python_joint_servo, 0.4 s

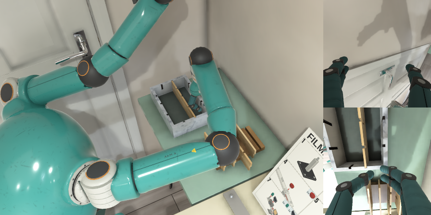R joints 117 63 -64 94 -85 99 -101, 559 -164 105, 2 0 -100, 94 -34 2, 13, tips 0 -16 145, 12 15 147, -12 15 146. L joints 164 -19 93 43 38 113 -128, 529 102 440, 13 81 -57, -20 -54 -82, 126, tips 0 75 145, 12 -74 147, -12 -74 147. Torso joints 308. Base. Camera -13 -714 1047, 38 53 -76, 73 -67 -11
right.servo_j([2.036, 1.091, -1.124, 1.642, -1.480, 1.735, -1.769])
right.gripper.move(0.013)
right.move_thumb(0.000, -0.016, 0.145)
right.move_index(0.012, 0.015, 0.147)
right.move_middle(-0.012, 0.015, 0.146)
left.servo_j([2.855, -0.338, 1.622, 0.752, 0.658, 1.969, -2.236])
left.gripper.move(0.126)
left.move_thumb(0.000, 0.075, 0.145)
left.move_index(0.012, -0.074, 0.147)
left.move_middle(-0.012, -0.074, 0.147)
torso.move(0.308)
base.move(0.000, 0.000, 0.000)

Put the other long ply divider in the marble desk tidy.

right.servo_j([1.958, 1.299, -1.099, 1.649, -1.455, 1.730, -1.975])
right.move_thumb(0.000, -0.015, 0.145)
right.move_index(0.012, 0.014, 0.147)
left.servo_j([2.853, -0.341, 1.623, 0.756, 0.658, 1.967, -2.236])
torso.move(0.309)
